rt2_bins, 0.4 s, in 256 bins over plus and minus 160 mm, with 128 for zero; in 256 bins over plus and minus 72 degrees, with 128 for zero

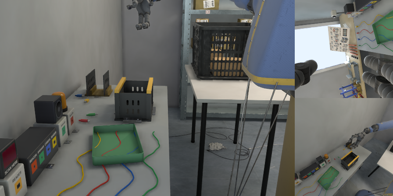R 665 -1 481, -1 94 -33, -20 -32 -92, 79, tips 0 -57 177, 15 44 178, -15 44 178. Base. Camera 410 1340 516, 15 -94 -30, -99 -16 0

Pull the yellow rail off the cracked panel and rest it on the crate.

0 124 121 110 109 181 100 159 128 135 128 128 127 128 128 127 128 128 128 128
